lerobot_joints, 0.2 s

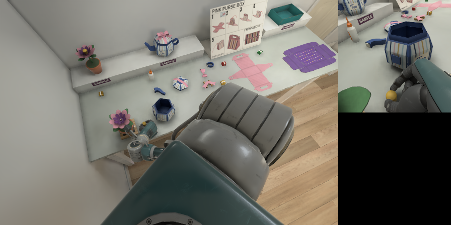R joints -11 8 -30 86 -53 -82 161, 385 -187 23, 65 -16 -74, -24 -97 0, 8, tips 15 29 124, 16 60 125, 7 44 70, -10 40 61, -21 39 55. Torso joints 905. Base. Head -50 65. Camera 90 -49 804, 27 -32 -91, -76 -65 0
{"j1.pos": -10.9, "j2.pos": 7.8, "j3.pos": -30.0, "j4.pos": 86.4, "j5.pos": -53.3, "j6.pos": -82.1, "j7.pos": 161.4, "grip.pos": 8, "thumb_x.pos": 15.3, "thumb_y.pos": 29.1, "thumb_z.pos": 124.2, "index_x.pos": 15.6, "index_y.pos": 60.1, "index_z.pos": 125.4, "middle_x.pos": 6.5, "middle_y.pos": 43.8, "middle_z.pos": 69.9, "ring_x.pos": -10.0, "ring_y.pos": 40.2, "ring_z.pos": 61.5, "little_x.pos": -20.7, "little_y.pos": 39.3, "little_z.pos": 55.3, "t1.pos": 905.1, "forward.pos": 0.0, "left.pos": 0.0, "turn_left.pos": 0.0, "pan.pos": -49.8, "tilt.pos": 64.9}

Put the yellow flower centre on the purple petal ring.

{"j1.pos": -10.9, "j2.pos": 7.8, "j3.pos": -29.9, "j4.pos": 86.4, "j5.pos": -53.3, "j6.pos": -82.1, "j7.pos": 161.4, "grip.pos": 0, "thumb_x.pos": 16.2, "thumb_y.pos": 37.7, "thumb_z.pos": 122.2, "index_x.pos": 16.8, "index_y.pos": 52.2, "index_z.pos": 123.2, "middle_x.pos": 6.5, "middle_y.pos": 43.7, "middle_z.pos": 66.9, "ring_x.pos": -10.0, "ring_y.pos": 40.2, "ring_z.pos": 58.5, "little_x.pos": -20.7, "little_y.pos": 39.3, "little_z.pos": 53.3, "t1.pos": 905.2, "forward.pos": 0.0, "left.pos": 0.0, "turn_left.pos": 0.0, "pan.pos": -49.8, "tilt.pos": 64.9}
